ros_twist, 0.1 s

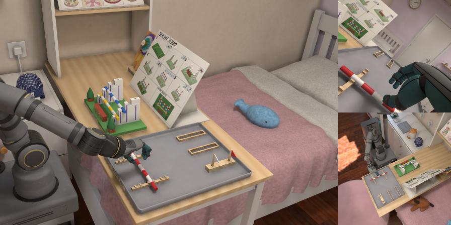R 353 -181 70, 34 14 -93, 94 -3 34, 24, tips 13 22 104, 20 58 105, 5 58 105. Base. Camera -56 -993 796, 46 73 -52, 87 -49 7

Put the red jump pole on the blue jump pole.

twist: {linear: {x: 0.028, y: 0.010, z: -0.096}, angular: {x: -0.10, y: -0.16, z: -0.04}}
gripper: {position: 0.021}
thumb: {thumb_x: -0.004, thumb_y: -0.009, thumb_z: 0.005}
index: {index_x: 0.000, index_y: 0.000, index_z: 0.000}
middle: {middle_x: 0.000, middle_y: 0.000, middle_z: 0.000}
cmd_vel: {linear: {x: 0.000, y: 0.000}, angular: {z: 0.00}}
